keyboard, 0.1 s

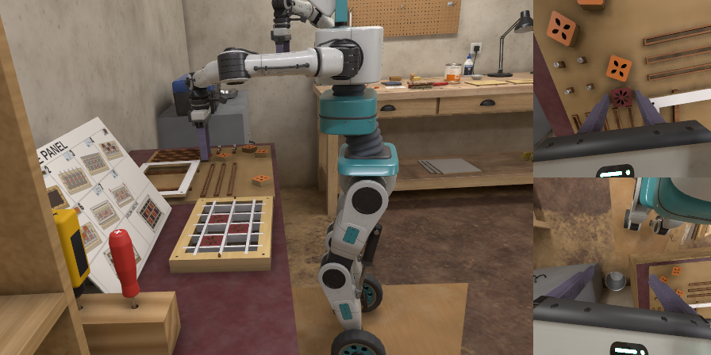R 62 169 1686, 0 100 0, -23 0 -97, 128. L -242 416 1390, 0 100 0, -2 0 -100, 60. Base. Camera 450, -2 35 94, 100 5 0

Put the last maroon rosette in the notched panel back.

L> x40
